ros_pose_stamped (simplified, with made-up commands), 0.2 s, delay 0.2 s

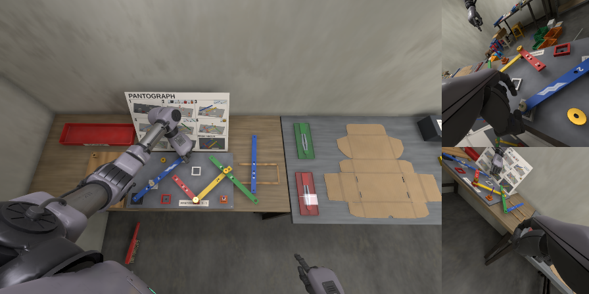R 251 -270 166, 0 0 -100, 70 71 0, 0, tips 33 78 95, 26 110 121, 5 40 64, -11 37 59, -27 36 54. L 372 360 44, 0 0 -100, 19 98 0, 17, tips 15 -24 108, 23 -68 109, 5 -43 75, -11 -40 66, -27 -38 60. Base. Head 35 68. Camera 207 33 939, 31 22 -93, 57 -82 0
right_pose: {position: {x: 0.2509, y: -0.2696, z: 0.1660}, orientation: {x: -0.380, y: -0.925, z: 0.000, w: 0.000}}
right_gripper: {position: 0.0000}
right_thumb: {thumb_x: 0.0332, thumb_y: 0.0780, thumb_z: 0.0950}
right_index: {index_x: 0.0265, index_y: 0.1103, index_z: 0.1212}
right_middle: {middle_x: 0.0050, middle_y: 0.0398, middle_z: 0.0641}
right_ring: {ring_x: -0.0112, ring_y: 0.0370, ring_z: 0.0587}
right_little: {little_x: -0.0268, little_y: 0.0362, little_z: 0.0544}
left_pose: {position: {x: 0.3719, y: 0.3601, z: 0.0443}, orientation: {x: -0.095, y: -0.995, z: -0.001, w: 0.000}}
left_gripper: {position: 0.0166}
left_thumb: {thumb_x: 0.0155, thumb_y: -0.0243, thumb_z: 0.1084}
left_index: {index_x: 0.0229, index_y: -0.0684, index_z: 0.1092}
left_middle: {middle_x: 0.0050, middle_y: -0.0433, middle_z: 0.0746}
left_ring: {ring_x: -0.0113, ring_y: -0.0399, ring_z: 0.0664}
left_little: {little_x: -0.0270, little_y: -0.0376, little_z: 0.0596}
base: {forward: 0.0000, left: 0.0000, turn_left: 0.000}
head: {pan: 0.612, tilt: 1.185}

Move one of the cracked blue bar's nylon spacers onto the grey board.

right_pose: {position: {x: 0.2510, y: -0.2698, z: 0.1661}, orientation: {x: -0.380, y: -0.925, z: 0.000, w: 0.000}}
right_thumb: {thumb_x: 0.0329, thumb_y: 0.0781, thumb_z: 0.0944}
right_index: {index_x: 0.0263, index_y: 0.1104, index_z: 0.1212}
right_middle: {middle_x: 0.0050, middle_y: 0.0400, middle_z: 0.0647}
right_ring: {ring_x: -0.0111, ring_y: 0.0371, ring_z: 0.0586}
right_little: {little_x: -0.0266, little_y: 0.0362, little_z: 0.0544}
left_pose: {position: {x: 0.3710, y: 0.3593, z: 0.0201}, orientation: {x: -0.096, y: -0.995, z: 0.003, w: -0.003}}
left_gripper: {position: 0.0096}
left_thumb: {thumb_x: 0.0155, thumb_y: -0.0293, thumb_z: 0.1084}
left_index: {index_x: 0.0229, index_y: -0.0634, index_z: 0.1093}
left_middle: {middle_x: 0.0050, middle_y: -0.0431, middle_z: 0.0744}
left_ring: {ring_x: -0.0113, ring_y: -0.0397, ring_z: 0.0662}
left_little: {little_x: -0.0271, little_y: -0.0376, little_z: 0.0596}
